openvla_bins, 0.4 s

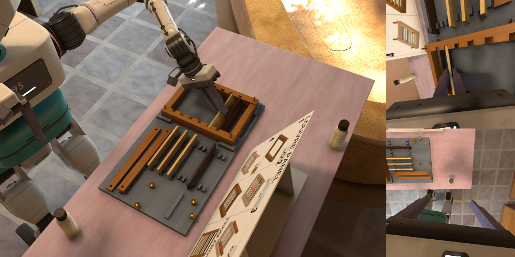R -383 63 840, 3 61 79, -64 62 -45, 128. L 91 -57 1279, 53 72 46, -68 4 73, 15. Base. Camera 1023, -3 -61 -79

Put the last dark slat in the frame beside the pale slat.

128 128 128 128 128 128 255 122 120 123 128 128 128 29 128 128 128
